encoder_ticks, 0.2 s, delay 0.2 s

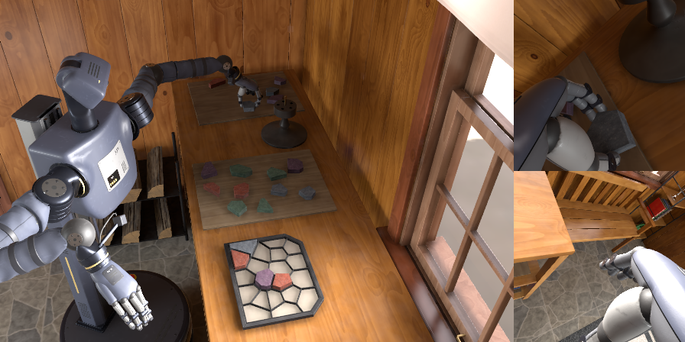R joints 66 98 -43 129 79 -82 50, 405 -415 1086, 0 0 -100, 96 -29 0, 96, tips 15 -12 123, 21 106 124, 4 106 125, -13 107 122, -28 104 102. L joints 112 114 -112 69 94 -50 -19, 273 796 889, 0 0 -100, -88 -47 0, 47, tips 15 -13 124, 24 -77 125, 6 -74 125, -10 -40 60, -21 -40 55. Torso joints 664. Base. Camera 940 -1029 2143, -25 72 -64, 94 33 0
2796,3167,1562,3518,2950,1120,2616,96,15,-12,123,21,106,124,4,106,125,-13,107,122,-28,104,102,3323,3349,775,2834,3114,1480,1827,47,15,-13,124,24,-77,125,6,-74,125,-10,-40,60,-21,-40,55,664,0,0,2048

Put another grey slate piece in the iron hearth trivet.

2795,3167,1562,3519,2950,1121,2617,96,15,-12,123,21,106,124,4,106,125,-13,107,122,-28,104,102,3245,3478,820,3200,2908,1482,2137,32,16,-27,123,23,-70,124,6,-68,124,-10,-41,57,-21,-40,53,665,0,0,2048
